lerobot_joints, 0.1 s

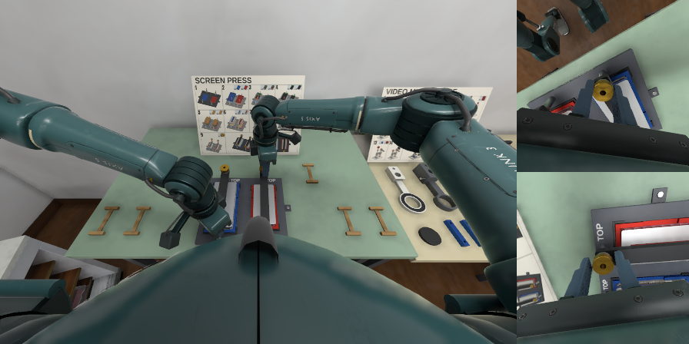R joints 87 14 -101 80 -91 78 149, 489 -20 87, 0 0 -100, -99 -14 0, 36. L joints 100 34 -119 135 -101 68 -121, 281 114 87, 0 0 -100, 66 75 0, 27. Torso joints 380. Base. Head 0 50. Camera 106 0 523, 64 0 -77, 0 -100 0
{"right_j1.pos": 87.1, "right_j2.pos": 13.5, "right_j3.pos": -100.7, "right_j4.pos": 80.2, "right_j5.pos": -91.0, "right_j6.pos": 78.4, "right_j7.pos": 149.0, "right_grip.pos": 33, "left_j1.pos": 100.1, "left_j2.pos": 34.3, "left_j3.pos": -118.9, "left_j4.pos": 135.1, "left_j5.pos": -100.8, "left_j6.pos": 67.8, "left_j7.pos": -120.7, "left_grip.pos": 25, "t1.pos": 379.8, "forward.pos": 0.0, "left.pos": 0.0, "turn_left.pos": 0.0, "pan.pos": 0.0, "tilt.pos": 50.1}

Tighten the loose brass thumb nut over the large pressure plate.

{"right_j1.pos": 87.1, "right_j2.pos": 13.6, "right_j3.pos": -100.5, "right_j4.pos": 80.2, "right_j5.pos": -91.1, "right_j6.pos": 78.4, "right_j7.pos": 123.0, "right_grip.pos": 33, "left_j1.pos": 100.1, "left_j2.pos": 34.3, "left_j3.pos": -118.9, "left_j4.pos": 135.1, "left_j5.pos": -100.8, "left_j6.pos": 67.8, "left_j7.pos": -120.5, "left_grip.pos": 37, "t1.pos": 379.8, "forward.pos": 0.0, "left.pos": 0.2, "turn_left.pos": 0.0, "pan.pos": -0.1, "tilt.pos": 50.0}
